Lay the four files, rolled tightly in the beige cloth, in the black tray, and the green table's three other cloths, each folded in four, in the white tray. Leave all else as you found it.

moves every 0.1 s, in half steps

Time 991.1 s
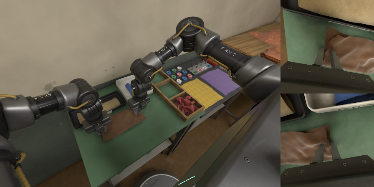C548 R503653349496600497580505559019e551551376 L459653319503600503584496555019e423557275

L502506501
R498506499501500498496 L502506501500500500496
R497506498
R498508499499500497497 L502508501497500501497
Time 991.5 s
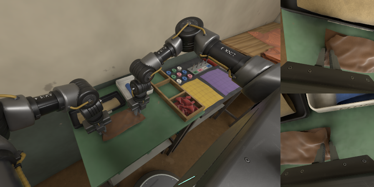C548 R503653349496600498580504559014e550551375 L459653319503600503584496555015e423557275

R498506499 L503506502
R498506499500500500497 L503506502500500500497
R497506498 L503508502
R497506498500500500494 L502508501500498500495
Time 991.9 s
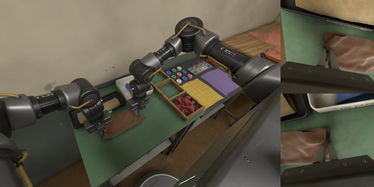C548 R502653348496600498580504559011e550551375 L460653320503600503584496555009e423557275

R497506498500500500494 L503506502498500499495
R497506498500500500495 L503506502498500499500
R497506498498500499495 L503506502
R497506498498500499495 L503508502
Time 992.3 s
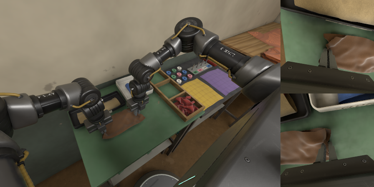C548 R502653348497600497581504559009e550551375 L460653320503600502583497555003e424557276

L503506502500500500490
L502506501
hold
hold
hold
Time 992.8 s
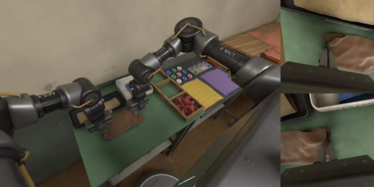C548 R502653348497600497581504559009e549551375 L461653320502600502583497555003e424557276

R497496498499498502500 L502496501502500497500
R495484497498498503500 L503484502503500495500
R493466496496500507500 L504468505504500493500
R493454496495502508500 L508456505506500490500
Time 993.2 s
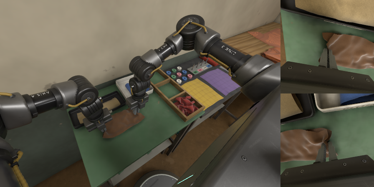C548 R500648347493600495580508559009e551549375 L461648321506600505583492555003e423555274

R493452496494502510500 L510452506508500488500
R492458495491502511500 L508458505508502488500
R495476497 L504474505
hold
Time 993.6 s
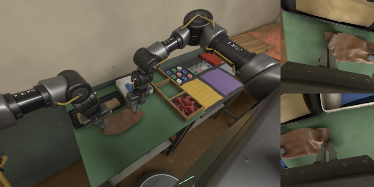C548 R499641346488599491580515558009e557545378 L463641322513599509583484554003e419551270

hold
hold
R498498499499502502500 L501498498
R495484497497502505500 L505484503505500496500
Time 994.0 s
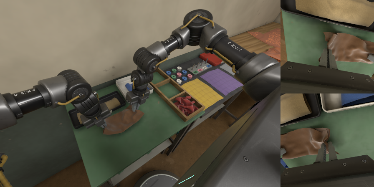C548 R499640346487599490580516557009e557545378 L463640322513599509583484554003e419551270

R493466493494502510500 L512464508508500491500
R486444489489502514500 L520442513511500486500
R483428486485502516500 L526428519514500483500
R486428489486502515500e540468511 L529428521512502484500
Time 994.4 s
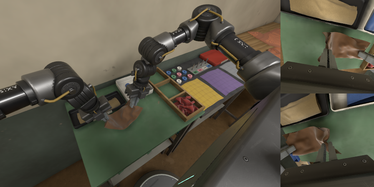C548 R496628344477596483579529554009e564541381 L467628325523596518580471552003e417548265

R492438495490502512500 L532438525510502488500
R499450509493504507500 L532450532508502491500e509474508
R507460523495504504500 L531460541
R516466541498504503500 L527466551504502498500
